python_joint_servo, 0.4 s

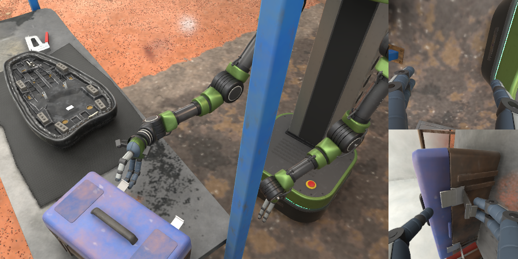R joints 13 35 58 119 -35 68, 878 -273 717, 88 32 -36, -34 -11 -93, 70, tips 0 -43 145, 12 43 146, -12 44 146. L joints -21 11 64 14 -112 22, 409 68 322, 0 0 -100, -100 0 0, 126, tips 0 75 145, 12 -74 147, -12 -74 147. Torso joints 293. Camera 1211 328 1679, -50 -44 -74, -66 75 0
right.servo_j([0.223, 0.613, 1.020, 2.070, -0.612, 1.195])
right.gripper.move(0.070)
right.move_thumb(0.000, -0.043, 0.145)
right.move_index(0.012, 0.043, 0.146)
right.move_middle(-0.012, 0.044, 0.146)
left.servo_j([-0.366, 0.187, 1.116, 0.249, -1.956, 0.381])
left.gripper.move(0.126)
left.move_thumb(0.000, 0.075, 0.145)
left.move_index(0.012, -0.074, 0.147)
left.move_middle(-0.012, -0.074, 0.147)
torso.move(0.293)

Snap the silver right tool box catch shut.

right.servo_j([0.167, 0.669, 1.160, 1.239, -0.412, 1.979])
right.gripper.move(0.069)
right.move_thumb(0.000, -0.044, 0.145)
right.move_index(0.012, 0.043, 0.147)
right.move_middle(-0.012, 0.043, 0.147)
left.servo_j([-0.365, 0.187, 1.115, 0.249, -1.955, 0.380])
